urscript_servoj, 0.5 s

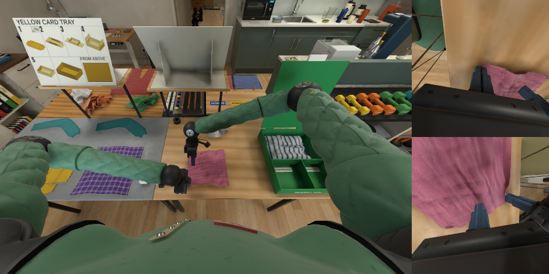R joints 78 19 -114 105 100 -68 -9, 501 75 41, -47 0 -88, -88 0 47, 0. L joints 57 49 -110 137 31 -68 9, 387 100 16, 14 -21 -97, 99 0 14, 2. Torso joints 832. Base. Head 0 52. Camera 139 3 763, 61 0 -79, 0 -100 0
servoj([1.3588, 0.3244, -1.9880, 1.8331, 1.7463, -1.1922, -0.1507]) # right
rq_move(255) # right
servoj([0.9999, 0.8521, -1.9131, 2.3924, 0.5451, -1.1874, 0.1615]) # left
rq_move(251) # left
set_torso([0.832])
set_base([0.000, 0.000, 0.0000])
set_head([0.0017, 0.9063])

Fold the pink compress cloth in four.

servoj([1.3295, 0.3141, -1.9970, 1.8051, 1.7247, -1.1811, -0.1610]) # right
servoj([0.9996, 0.8516, -1.9134, 2.3913, 0.5458, -1.1870, 0.1613]) # left
rq_move(246) # left
set_base([0.000, 0.000, -0.0004])
set_head([0.0001, 0.9045])
